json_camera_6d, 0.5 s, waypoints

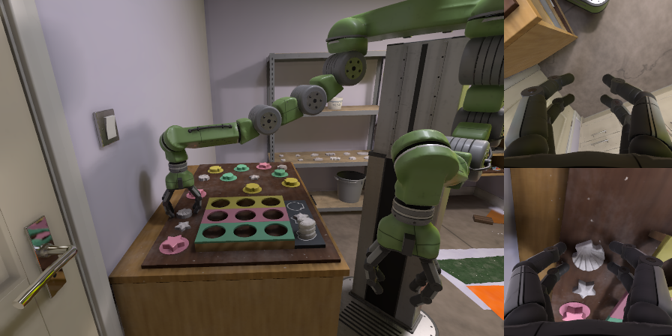R -241 148 893, 3 95 32, 95 -13 28, 63, tips 19 -39 147, 18 39 147, -18 39 146, -18 -39 147. L 275 224 482, 3 95 33, 87 14 -47, 41, tips 19 29 146, 18 -29 147, -18 -30 147, -18 29 147. Base. Camera 456, -3 -95 -33
{"right": {"position": [-0.241, 0.148, 0.893], "rotation": [-0.309, -0.301, 0.902, 0.951, -0.125, 0.284], "gripper": 0.063, "thumb": [0.019, -0.039, 0.147], "index": [0.018, 0.039, 0.147], "middle": [-0.018, 0.039, 0.146], "ring": [-0.018, -0.039, 0.147]}, "left": {"position": [0.275, 0.224, 0.482], "rotation": [0.487, -0.297, 0.821, 0.873, 0.136, -0.469], "gripper": 0.041, "thumb": [0.019, 0.029, 0.146], "index": [0.018, -0.029, 0.147], "middle": [-0.018, -0.030, 0.147], "ring": [-0.018, 0.029, 0.147]}, "base": [0.000, 0.000, 0.000]}

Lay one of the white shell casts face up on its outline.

{"right": {"position": [-0.241, 0.152, 0.894], "rotation": [-0.309, -0.301, 0.902, 0.951, -0.123, 0.284], "gripper": 0.063, "thumb": [0.019, -0.039, 0.147], "index": [0.018, 0.040, 0.147], "middle": [-0.018, 0.039, 0.146], "ring": [-0.018, -0.039, 0.147]}, "left": {"position": [0.276, 0.224, 0.482], "rotation": [0.487, -0.297, 0.821, 0.873, 0.137, -0.468], "gripper": 0.041, "thumb": [0.019, 0.029, 0.146], "index": [0.018, -0.029, 0.147], "middle": [-0.018, -0.029, 0.147], "ring": [-0.018, 0.029, 0.147]}, "base": [0.000, 0.000, 0.000]}
